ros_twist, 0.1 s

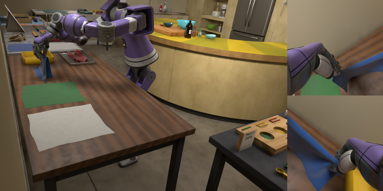R 605 -87 958, -1 -7 -100, 100 -7 0, 0, tips 14 36 125, 24 47 125, 6 48 126, -10 43 56. L 617 104 1030, 0 0 -100, -100 0 0, 0, tips 15 -38 125, 24 -50 125, 6 -50 125, -10 -44 56. Base. Camera 803 1503 1409, -49 -77 -41, -86 51 8

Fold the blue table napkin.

right_twist: {linear: {x: 0.018, y: -0.024, z: 0.068}, angular: {x: -0.13, y: 0.00, z: 0.08}}
right_gripper: {position: 0.000}
right_thumb: {thumb_x: 0.000, thumb_y: 0.000, thumb_z: 0.000}
right_index: {index_x: 0.000, index_y: 0.000, index_z: 0.000}
right_middle: {middle_x: 0.000, middle_y: 0.000, middle_z: 0.000}
right_ring: {ring_x: 0.000, ring_y: 0.000, ring_z: 0.000}
left_twist: {linear: {x: 0.000, y: 0.000, z: 0.000}, angular: {x: 0.00, y: 0.00, z: 0.00}}
left_gripper: {position: 0.000}
left_thumb: {thumb_x: 0.000, thumb_y: 0.000, thumb_z: 0.000}
left_index: {index_x: 0.000, index_y: 0.000, index_z: 0.000}
left_middle: {middle_x: 0.000, middle_y: 0.000, middle_z: 0.000}
left_ring: {ring_x: 0.000, ring_y: 0.000, ring_z: 0.000}
cmd_vel: {linear: {x: 0.000, y: 0.000}, angular: {z: 0.00}}
